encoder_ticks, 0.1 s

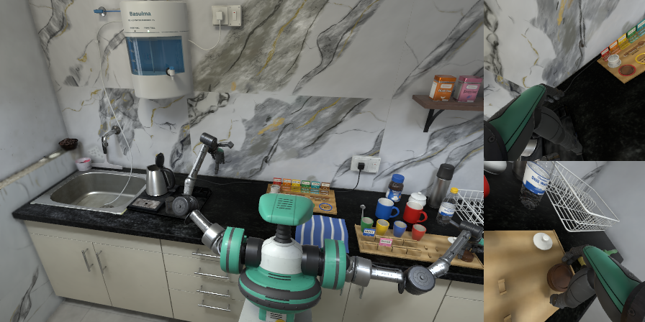R joints 138 99 -87 60 65 -75 7, 376 -822 38, 2 -2 -100, 63 -77 3, 73, tips 16 3 124, 24 90 126, 7 90 126, -10 40 66, -21 39 60. L joints 144 61 -61 85 85 -115 22, 491 365 308, 0 0 -100, -100 0 0, 96, tips 15 12 123, 21 -106 124, 4 -106 125, -13 -107 122, -28 -104 102. Torso joints 87. Base. Camera -796 -23 1010, 88 18 -45, 20 -98 -1
3624,3178,1055,2726,2793,1198,2122,73,16,3,124,24,90,126,7,90,126,-10,40,66,-21,39,60,3688,2744,1352,3012,3021,737,2299,96,15,12,123,21,-106,124,4,-106,125,-13,-107,122,-28,-104,102,87,0,0,2048

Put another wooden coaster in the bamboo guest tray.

3624,3177,1056,2725,2793,1197,2122,66,15,8,124,24,86,126,7,85,126,-10,40,66,-21,40,59,3688,2744,1352,3012,3021,737,2299,96,15,12,123,21,-106,124,4,-106,125,-13,-107,122,-28,-104,102,87,0,0,2048
